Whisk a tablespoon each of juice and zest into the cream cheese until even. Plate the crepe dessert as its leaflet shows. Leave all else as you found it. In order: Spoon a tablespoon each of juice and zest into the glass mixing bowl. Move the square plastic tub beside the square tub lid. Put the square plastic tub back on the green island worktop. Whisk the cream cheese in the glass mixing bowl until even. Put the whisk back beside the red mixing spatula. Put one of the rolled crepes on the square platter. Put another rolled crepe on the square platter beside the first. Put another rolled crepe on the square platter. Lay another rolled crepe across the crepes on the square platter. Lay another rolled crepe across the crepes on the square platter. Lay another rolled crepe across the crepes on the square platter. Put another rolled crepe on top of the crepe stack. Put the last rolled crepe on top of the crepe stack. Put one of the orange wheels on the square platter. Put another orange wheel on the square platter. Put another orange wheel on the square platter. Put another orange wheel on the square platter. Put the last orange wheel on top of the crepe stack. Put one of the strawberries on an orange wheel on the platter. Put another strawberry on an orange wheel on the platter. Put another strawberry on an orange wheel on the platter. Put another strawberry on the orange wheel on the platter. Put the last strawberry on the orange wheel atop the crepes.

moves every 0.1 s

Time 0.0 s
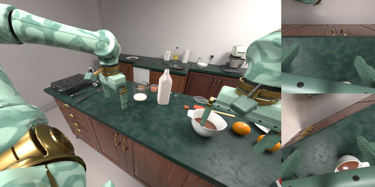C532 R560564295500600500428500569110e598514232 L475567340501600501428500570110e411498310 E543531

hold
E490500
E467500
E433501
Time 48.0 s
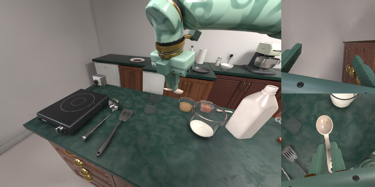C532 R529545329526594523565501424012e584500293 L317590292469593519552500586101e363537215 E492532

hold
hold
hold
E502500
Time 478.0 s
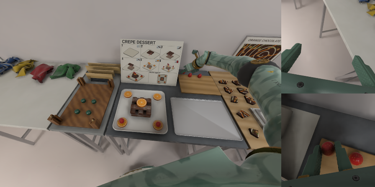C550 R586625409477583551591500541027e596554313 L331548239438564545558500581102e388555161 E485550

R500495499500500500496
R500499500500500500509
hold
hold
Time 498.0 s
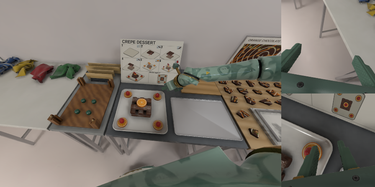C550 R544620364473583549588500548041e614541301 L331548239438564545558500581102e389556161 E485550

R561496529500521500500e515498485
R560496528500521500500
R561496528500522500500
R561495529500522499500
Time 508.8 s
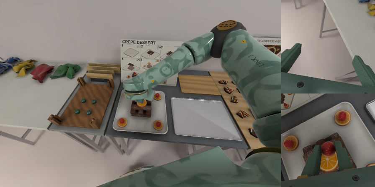C550 R506611336520583552593500464028e559534324 L331548239438564544558500581102e389556161 E485550

R487519491e476506499
R496515497500499500500e488503499
R500508500
R501502500500500500510
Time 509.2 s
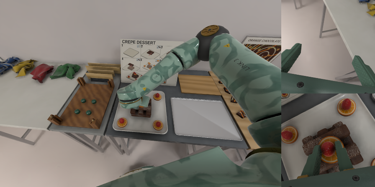C550 R502617333520583552594500465028e552536323 L331548239438564545558500581102e389556161 E485550

hold
hold
hold
hold
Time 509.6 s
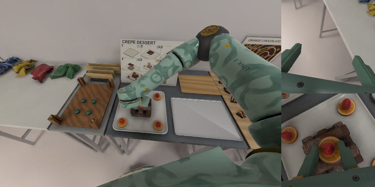C550 R502617333520583552593500464038e552536323 L331548239438564545558500581102e389556161 E485550

hold
hold
hold
hold
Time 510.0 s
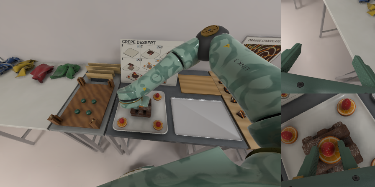C550 R502617333520583552594500465038e552536323 L331548239438564545558500581102e389556161 E485550

hold
hold
hold
hold
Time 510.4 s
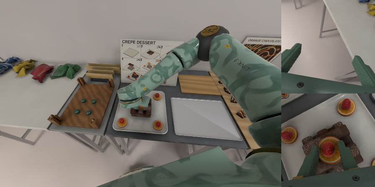C550 R502617333520583552593500465038e552536323 L331548239438564545558500581102e389556161 E485550

hold
hold
hold
hold
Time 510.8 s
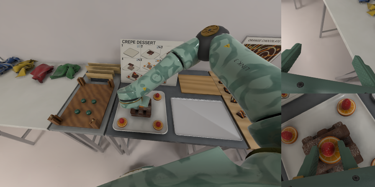C550 R502617333520583552593500465038e552536323 L331548239438564545558500581102e389556161 E485550

hold
hold
R500498500
R500487500
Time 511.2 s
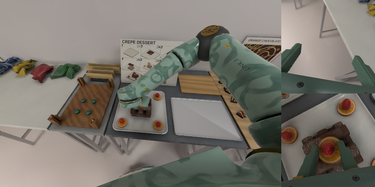C550 R502617333520583552594500465038e552535323 L331548239438564545558500581102e389556161 E485550

R502476500
R510470499498500501500
R522471499495500502505
R542481498491500503500
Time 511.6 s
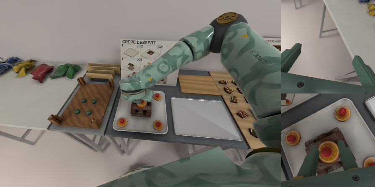C550 R507606333519585550594500465042e560528323 L331548239438564545558500581102e389556161 E485550

R558494497488500504505
R566501495487500505500
R566501495487500505504
R564500495487500505500
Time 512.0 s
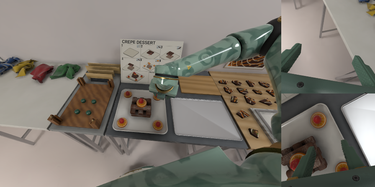C550 R532605332512593534594501465051e593528315 L331548239438564545558500581102e388556161 E485550

R564501495487501504503
R566501496486501504500
R566501496486501504504
R565500496487500505500
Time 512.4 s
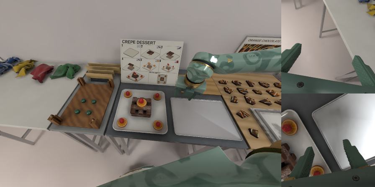C550 R555605330506598518594501465058e621534293 L331548239438564545558500581102e389556161 E485550

R562500496488500504500
R552500497489500503500
R539500498492501502500
R521499499496501500500
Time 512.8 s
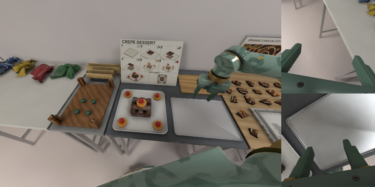C550 R580605328499600501594501465058e631540276 L331548239438564545558500581102e388556161 E485550

R508499500498500499500
hold
hold
hold
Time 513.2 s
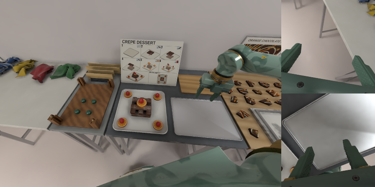C550 R582605328500600500594500465058e631540275 L331548239438564545558500581102e389556161 E485550

hold
hold
hold
hold
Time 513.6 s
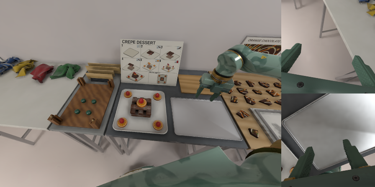C550 R582605328500600500594500465058e631540275 L331548239438564545558500581102e389556161 E485550

hold
hold
hold
hold
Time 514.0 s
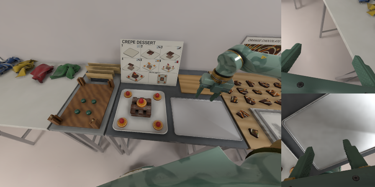C550 R582605328500600500594500465058e631540275 L331548239438564545558500581102e389556161 E485550

hold
hold
hold
hold
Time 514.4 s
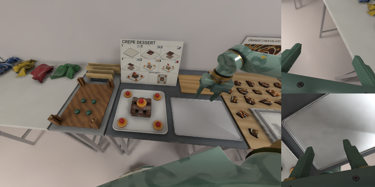C550 R582605328500600500594500465058e631540275 L331548239438564545558500581102e389556161 E485550

hold
hold
hold
hold
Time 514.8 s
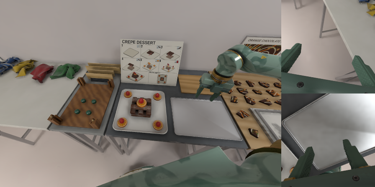C550 R582605328500600500594500465058e631540275 L331548239438564545558500581102e389556161 E485550

hold
hold
hold
hold
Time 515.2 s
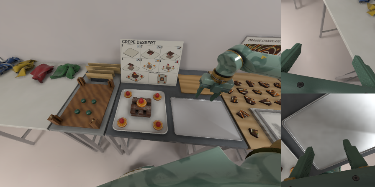C550 R582605328500600500594500465058e631540275 L331548239438564545558500581102e389556161 E485550

hold
hold
hold
hold
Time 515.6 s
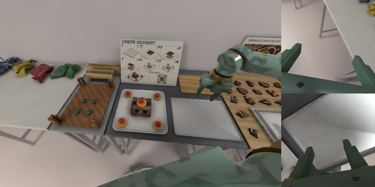C550 R582605328500600500594500465058e631540275 L331548239438564545558500581102e389556161 E485550

hold
hold
hold
hold
